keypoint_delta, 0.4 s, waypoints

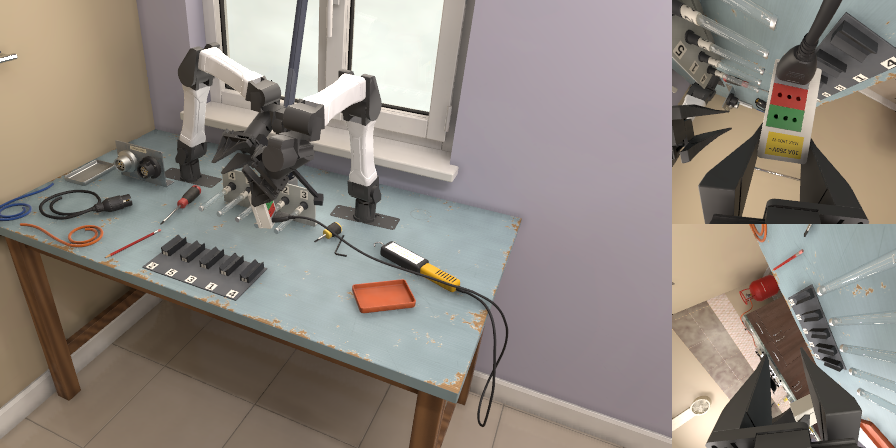R -286 665 1343, -48 50 -72, 43 85 30, 41. L -160 663 1173, -72 63 29, -25 15 -96, 50. Camera 853, 2 53 85, 100 -3 0

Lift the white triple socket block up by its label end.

R568522474535465470502475474 L497499528468446509458438489
